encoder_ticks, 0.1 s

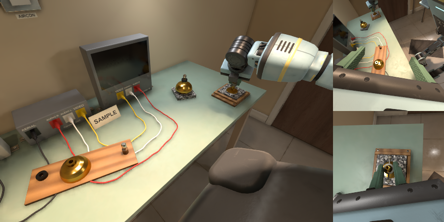R joints 113 95 -80 99 55 -85 -96, 417 -713 874, 12 -58 -81, -98 -22 1, 23. L joints 100 32 -27 106 115 -91 125, 453 90 1083, -17 -85 -51, -81 41 -42, 110. Torso joints 308. Base. Camera 204 -61 1219, 54 -55 -64, -72 -70 0
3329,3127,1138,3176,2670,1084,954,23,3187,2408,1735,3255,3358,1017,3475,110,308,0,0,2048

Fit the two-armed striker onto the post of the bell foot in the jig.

3309,3125,1124,3175,2664,1111,975,0,3187,2408,1735,3255,3358,1017,3475,110,308,0,0,2048
